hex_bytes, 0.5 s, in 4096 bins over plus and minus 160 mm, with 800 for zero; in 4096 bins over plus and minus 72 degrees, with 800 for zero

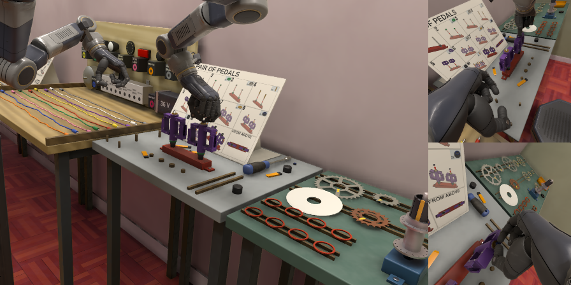R -7 256 988, 0 100 0, 89 0 -47, 0, tips 17 35 107, 19 55 109, 7 45 65, -10 42 58, -22 41 53. L -318 212 1156, 3 88 -47, -100 0 -6, 14, tips 18 -27 106, 17 -67 108, 6 -44 74, -10 -40 66, -21 -39 60. Base. Camera 390, 3 30 95, 100 -9 0

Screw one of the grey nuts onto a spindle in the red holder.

7FB7F37F67FE7FCA61FFF7D86FB89F7CC8E98A08007FC8048008008007FB8067EF800800800800800800DB7800800800800800800800800800800800800800800800800800800
